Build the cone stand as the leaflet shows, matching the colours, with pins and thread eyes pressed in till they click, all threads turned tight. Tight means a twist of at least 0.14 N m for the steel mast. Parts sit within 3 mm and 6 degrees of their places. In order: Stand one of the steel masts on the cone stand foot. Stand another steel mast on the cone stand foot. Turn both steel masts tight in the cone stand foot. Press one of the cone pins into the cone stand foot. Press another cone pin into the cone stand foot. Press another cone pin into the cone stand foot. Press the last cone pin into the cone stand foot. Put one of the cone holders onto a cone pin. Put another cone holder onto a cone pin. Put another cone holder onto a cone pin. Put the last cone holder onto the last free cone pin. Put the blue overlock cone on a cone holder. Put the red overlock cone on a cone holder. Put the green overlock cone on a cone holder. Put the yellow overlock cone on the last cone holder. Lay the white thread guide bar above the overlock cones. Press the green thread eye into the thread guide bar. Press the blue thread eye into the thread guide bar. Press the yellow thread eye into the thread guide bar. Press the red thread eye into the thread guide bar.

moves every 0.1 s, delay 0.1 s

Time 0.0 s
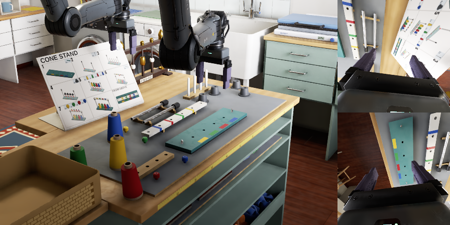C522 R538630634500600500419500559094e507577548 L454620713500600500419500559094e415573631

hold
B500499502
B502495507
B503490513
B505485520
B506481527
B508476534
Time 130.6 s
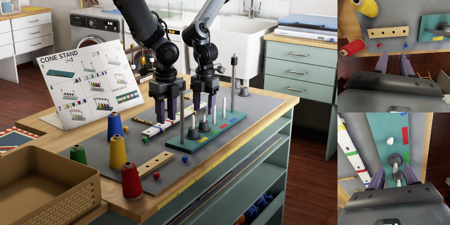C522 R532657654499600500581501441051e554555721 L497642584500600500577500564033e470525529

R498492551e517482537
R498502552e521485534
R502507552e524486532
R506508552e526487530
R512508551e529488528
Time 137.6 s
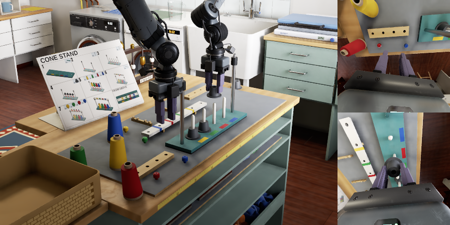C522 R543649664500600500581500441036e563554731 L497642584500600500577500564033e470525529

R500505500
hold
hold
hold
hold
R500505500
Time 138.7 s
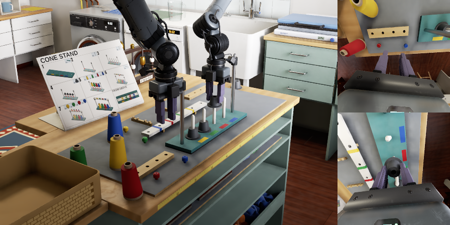C522 R543660664500600500581500441036e566558729 L497642584500600500577500564033e470525529

R500532500
R500532500e502510491
R500526500e500507491
R500518500500500500515e500506493
R500510500
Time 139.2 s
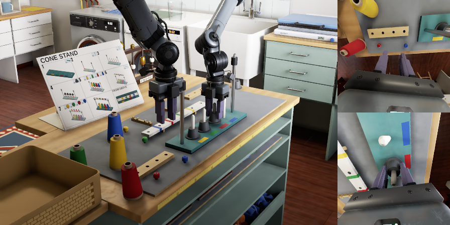C522 R543674664500600500581500441036e567563724 L497642584500600500577500564033e470525529

hold
hold
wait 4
R500499501
hold
hold
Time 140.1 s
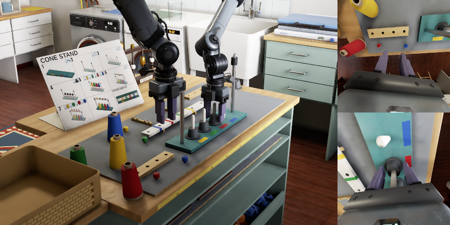C522 R543674664500600500581500441051e567564724 L497642584500600500577500564033e470525529

hold
R500487500
R500472500
R500458501e497484514
R500451502500501500505e494480515
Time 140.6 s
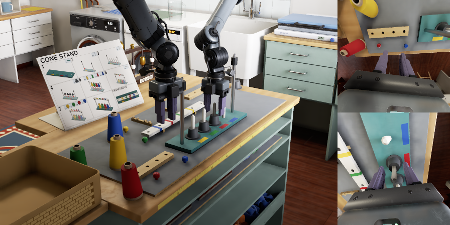C522 R543663664499600500581500441051e566560728 L497642584500600500577500564033e470525529

R495451511
R490457522500502499500
R485473536500504499500
R481490546500505500500
R480502549500505500500
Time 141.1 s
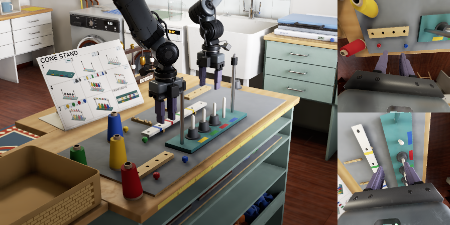C522 R536645682499600500577500436056e569548740 L497642584500600500577500564033e470525529

R479508549500505500500e513486517
R480510550500505500500
R484510552500505500500
R493511552500505500500
R502511552500506500500
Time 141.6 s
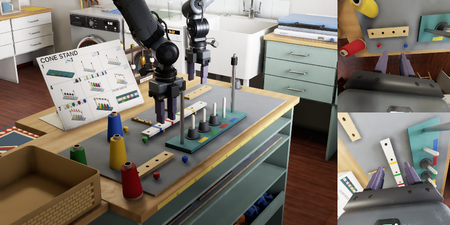C522 R529650708500600500571500429056e578542748 L497642584500600500577500564033e470525529

R513511550500506500500
R523512547500506500500e530493514
R529512544500506500500e532492513
R531511543500506500500e534493511
R532512543500506500500e532496508
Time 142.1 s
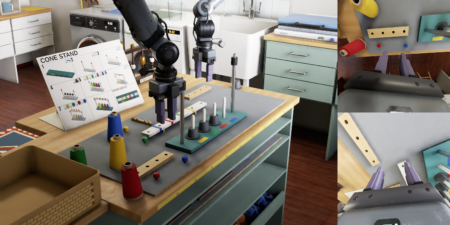C522 R541656733500600499562499422056e594539755 L497642584500600500577500564033e470525529

R533512542501506500500e529494507
R532511542500506500500
R531511543500506500500
R532512543500506500500
R532512542500506500500
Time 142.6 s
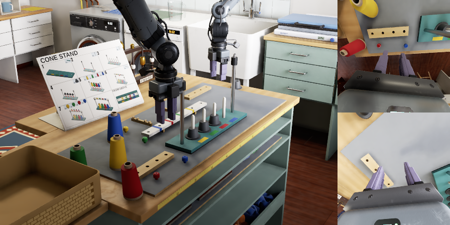C522 R559663757500600499553499415056e608537757 L497642584500600500577500564033e470525529

R532511542501506500500
R532511542501506500500e510500500
R532511542500505500500
R529510541500505501500
R525509533500505500500
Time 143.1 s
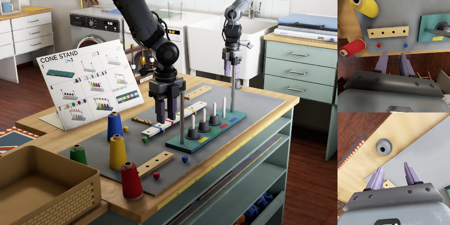C522 R578670782500600500542500409056e613538756 L497642584500600500577500564033e470525529

R519507524500504500500
R509503512
R503501504
hold
hold
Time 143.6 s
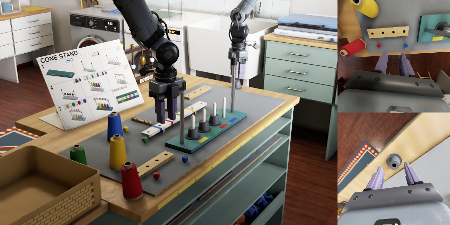C522 R582671787500600499540500408056e613540756 L497642584500600500577500564033e470525529

hold
hold
R500509499
R500519499
R500522498
R499519499
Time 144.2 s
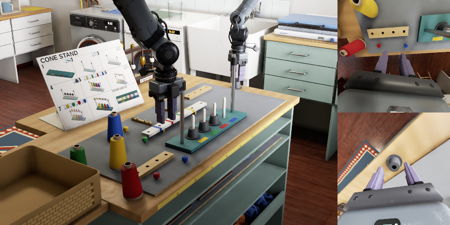C522 R582676786500600499540499408056e609546753 L497642584500600500577500564033e470525529

R500511500501500500500
hold
hold
R499500501500500500476
hold
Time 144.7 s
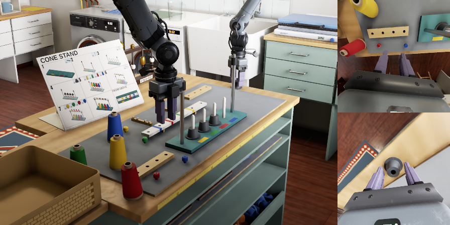C522 R582680786500600500540500408056e608548752 L497642584500600500577500564033e470525529

R500500500
hold
hold
hold
hold
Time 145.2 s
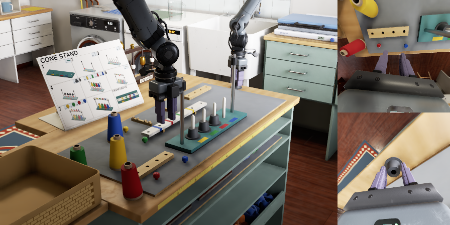C522 R582680786500600500540500408036e608549752 L497642584500600500577500564033e470525529

hold
R500500500500500500496
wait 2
R498488496
R495476491
R490471481e516472513
R483472468
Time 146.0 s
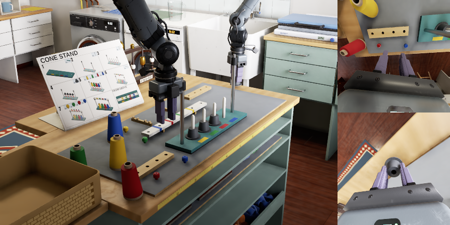C522 R579672782500600500540501408035e613540756 L498642584500600500577500564033e470525529

R478476460
R477480458
R476482456
R476483456
R476483457e490496502
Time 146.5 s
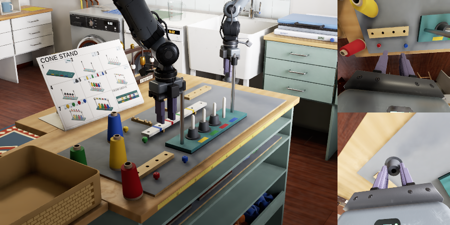C522 R567660759500600500540500408034e616535758 L497642584500600500577500564033e470525529

R476483457
R477483457
R477484456
R476483456
R477483456
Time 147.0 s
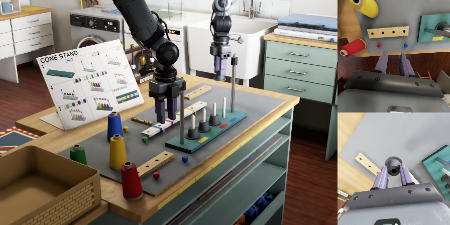C522 R553651735500600500540500408034e608535758 L497642584500600500577500564033e470525529

R480483455e473503497
R485483454
R491482453
R498483451
R505484451
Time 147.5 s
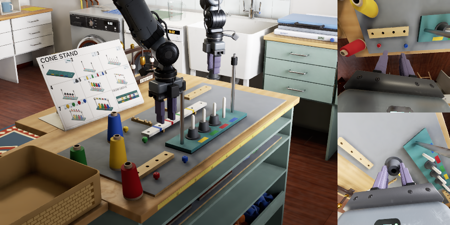C522 R547640706500600500540500408034e594538755 L497642584500600500577500564033e470525529

R510485451
R513488452e474511487
R513495453e469510485
R512513460e475516482
R510529470e486523481
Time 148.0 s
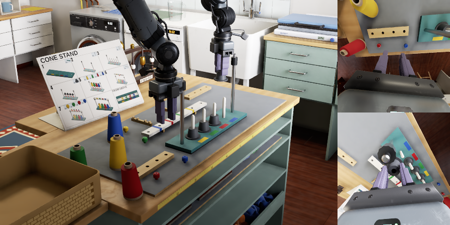C522 R553640682500600500540500408034e581545748 L497642584500600500577500564033e470525529

R506533483
R502527494
R500515500
R500505501
hold
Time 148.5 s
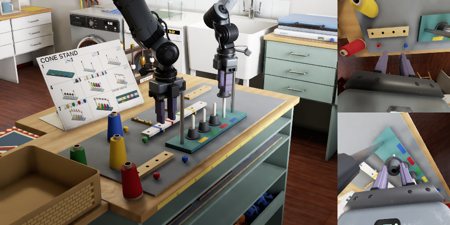C522 R554650679500600500540500408034e580552743 L497642584500600500577500564033e470525529

hold
R501504500
R502509500
R502514499
R500519500
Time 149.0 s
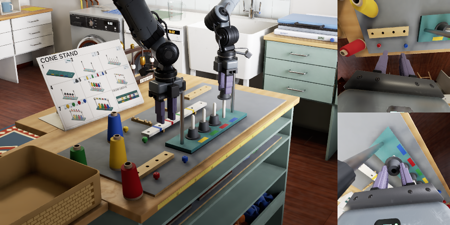C522 R554654679500600500540500408034e581554743 L497642584500600500577500564033e470525529

R500524500
R500528500
R500529500e499509492
R500528500
R500522500
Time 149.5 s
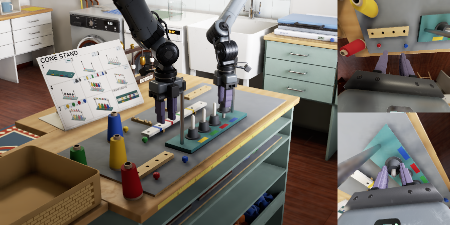C522 R554669679500600500540500408034e582559738 L497642584500600500577500564033e470525529

R501515500500500500517
R500507500
hold
hold
hold
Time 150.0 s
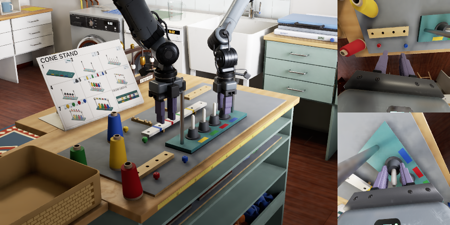C522 R554673679500600500540500408048e582561737 L497642584500600500577500564033e470525529

hold
hold
hold
R500488500 L491502510500504500533
R500473500 L482504520500509500500e486504523
R498460502500500500500e497484512 L473506530500513500500
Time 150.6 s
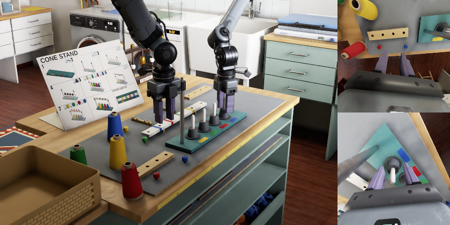C522 R555667679500600500540500408051e583559739 L494643588500600500581500558033e467526534

R499452501e495481513 L468507535500515500500
R500448500e494480512 L466507538500516500500
R502448500e492480510 L465507539500517500500
R508450497500499499500e485476509 L465507539500517500500
R517455494500497499500e474468507 L465507539500517501500
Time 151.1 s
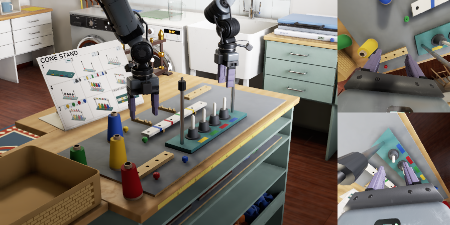C522 R556639678500600500541500409051e579547746 L475647609501600500595499531066e458529554

R531467490500496499500e478477502 L465507538500517501500
R543482487500495499500e493498497 L465507538500517500500
R550495485500493500500e504515494 L467508537500517500500
R550503490500492500500e512519495 L468507536500516500500
R546508505500490500500e535509510 L473505530500513500500
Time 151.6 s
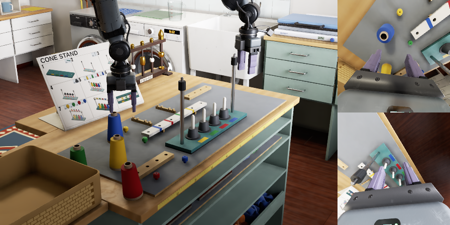C522 R578631672500600500551500414051e576547745 L456651630501600500600499499066e455531576

R539511521500488499500e563492527 L480504522500510501500
R528511533500489499500e576475532 L491503513
R514509538500490500500
R505508541500490501500e572466517 L499500499500500500500
R503508546500490501500e577470506
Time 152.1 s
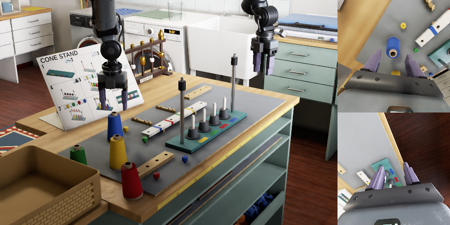C522 R591636689500600500567500426051e613535758 L451652636500600500599500490066e455531583

R505509551500489500500e571475497
R506510552500488500500e554477494
R504509547500490501500e536479495
R503506537500492501500
R502504524500494500500
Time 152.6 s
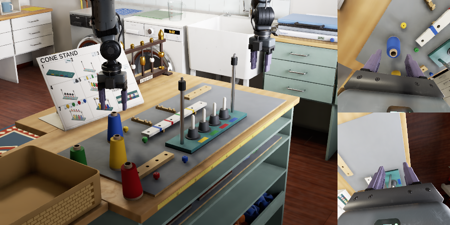C522 R594641716500600500580500440051e639523755 L451652636500600500599500490066e455531582

R501502510
hold
hold
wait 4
R500501499
hold
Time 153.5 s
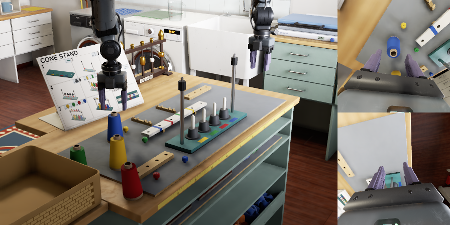C522 R594641717500600500581500441051e640523755 L451652636500600500599500490066e455531582

R500500500
hold
L500503500
L500510500
L500518500
L501524499
